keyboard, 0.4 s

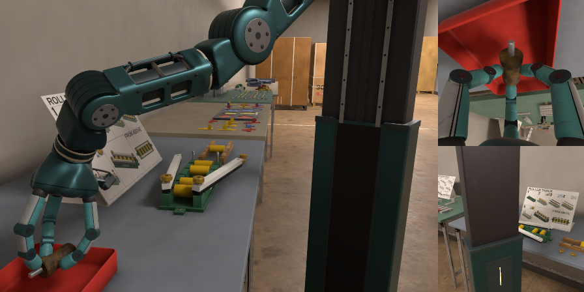R -249 282 475, -16 93 -34, 58 -19 -79, 29, tips 0 -23 152, 21 12 152, -19 11 153. Base. Camera 349, 0 23 97, 100 0 0

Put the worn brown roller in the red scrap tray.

> f4 s1 x15
